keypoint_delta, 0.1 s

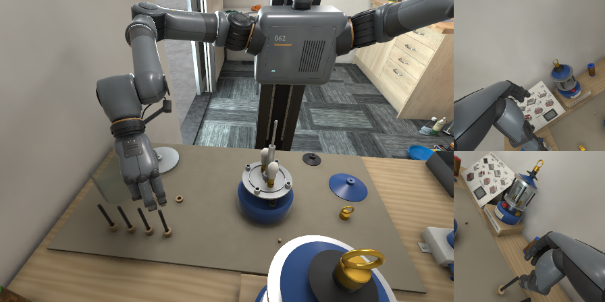R -159 387 299, 5 99 -12, 35 -13 -93, 30, tips 17 24 124, 26 70 125, 6 70 124, -13 40 67. L 322 62 315, 0 100 1, 8 -1 100, 96, tips 17 13 122, 29 -106 123, 6 -107 125, -18 -107 121. Base. Camera 562, -1 66 75, 100 2 0

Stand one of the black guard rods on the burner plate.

R497501499501500497498501505t499500500i500500500m500500500r500500500 L500500500 B500500500
